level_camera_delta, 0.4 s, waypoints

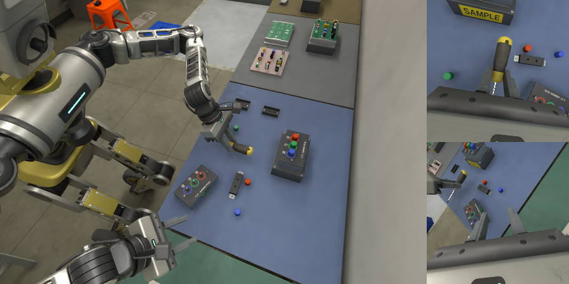R -86 548 142, 59 66 47, 42 25 -87, 41. L 31 614 427, 45 87 -21, -43 0 -90, 23. Base. Camera 1382, -4 81 58, 100 4 0

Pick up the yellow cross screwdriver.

R521443537550481531509 L484449461496567478490
